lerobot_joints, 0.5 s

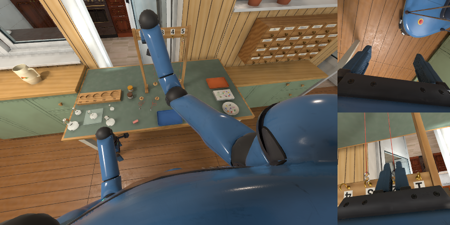R joints -9 59 78 -14 -95 13, 797 -153 1191, 68 -13 -73, 19 98 0, 13. L joints 0 -1 105 0 -114 92, 388 217 759, -17 0 -98, -98 -4 17, 94. Torso joints 639. Camera 97 -22 1552, 51 -17 -84, -32 -95 0
{"right_j1.pos": -9.2, "right_j2.pos": 58.8, "right_j3.pos": 78.2, "right_j4.pos": -13.7, "right_j5.pos": -95.1, "right_j6.pos": 13.5, "right_grip.pos": 14, "left_j1.pos": 0.2, "left_j2.pos": -1.2, "left_j3.pos": 104.9, "left_j4.pos": 0.1, "left_j5.pos": -113.8, "left_j6.pos": 92.2, "left_grip.pos": 100, "t1.pos": 639.4}

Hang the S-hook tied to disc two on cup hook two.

{"right_j1.pos": -8.4, "right_j2.pos": 58.2, "right_j3.pos": 78.8, "right_j4.pos": -13.2, "right_j5.pos": -95.0, "right_j6.pos": 13.0, "right_grip.pos": 10, "left_j1.pos": 0.2, "left_j2.pos": -1.2, "left_j3.pos": 105.0, "left_j4.pos": 0.1, "left_j5.pos": -113.8, "left_j6.pos": 92.2, "left_grip.pos": 100, "t1.pos": 639.4}
